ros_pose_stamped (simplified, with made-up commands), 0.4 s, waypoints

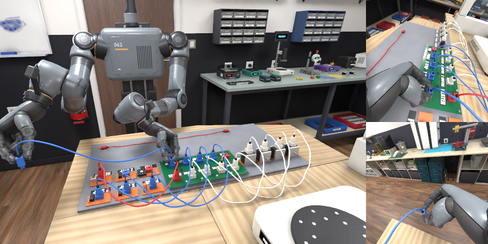R 718 -261 178, 65 28 -70, 15 -96 -25, 0, tips 14 35 123, 24 58 125, 6 45 63, -14 42 56. L 599 104 46, 71 8 -70, 44 -82 35, 0, tips 13 -34 123, 24 -55 124, 6 -45 63, -14 -43 56. Base. Camera 1190 35 444, -90 17 -41, 19 98 -1
right_pose: {position: {x: 0.7178, y: -0.2613, z: 0.1779}, orientation: {x: -0.922, y: -0.026, z: -0.358, w: 0.144}}
right_gripper: {position: 0.0000}
right_thumb: {thumb_x: 0.0137, thumb_y: 0.0351, thumb_z: 0.1234}
right_index: {index_x: 0.0245, index_y: 0.0580, index_z: 0.1247}
right_middle: {middle_x: 0.0056, middle_y: 0.0447, middle_z: 0.0632}
right_ring: {ring_x: -0.0135, ring_y: 0.0424, ring_z: 0.0565}
left_pose: {position: {x: 0.5989, y: 0.1040, z: 0.0462}, orientation: {x: 0.876, y: 0.287, z: 0.379, w: 0.078}}
left_gripper: {position: 0.0000}
left_thumb: {thumb_x: 0.0128, thumb_y: -0.0344, thumb_z: 0.1229}
left_index: {index_x: 0.0242, index_y: -0.0551, index_z: 0.1240}
left_middle: {middle_x: 0.0056, middle_y: -0.0448, middle_z: 0.0631}
left_ring: {ring_x: -0.0136, ring_y: -0.0432, ring_z: 0.0561}
base: {forward: 0.0000, left: 0.0000, turn_left: 0.000}

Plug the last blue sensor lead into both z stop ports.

right_pose: {position: {x: 0.7211, y: -0.2607, z: 0.1757}, orientation: {x: -0.923, y: -0.026, z: -0.356, w: 0.144}}
right_thumb: {thumb_x: 0.0175, thumb_y: 0.0462, thumb_z: 0.1202}
right_index: {index_x: 0.0234, index_y: 0.0462, index_z: 0.1203}
right_middle: {middle_x: 0.0056, middle_y: 0.0448, middle_z: 0.0640}
right_ring: {ring_x: -0.0134, ring_y: 0.0424, ring_z: 0.0564}
left_pose: {position: {x: 0.6000, y: 0.1045, z: 0.0420}, orientation: {x: 0.880, y: 0.288, z: 0.371, w: 0.075}}
left_thumb: {thumb_x: 0.0207, thumb_y: -0.0605, thumb_z: 0.1124}
left_index: {index_x: 0.0223, index_y: -0.0323, index_z: 0.1124}
left_middle: {middle_x: 0.0056, middle_y: -0.0448, middle_z: 0.0640}
left_ring: {ring_x: -0.0134, ring_y: -0.0433, ring_z: 0.0561}
base: {forward: -0.0001, left: 0.0000, turn_left: 0.000}
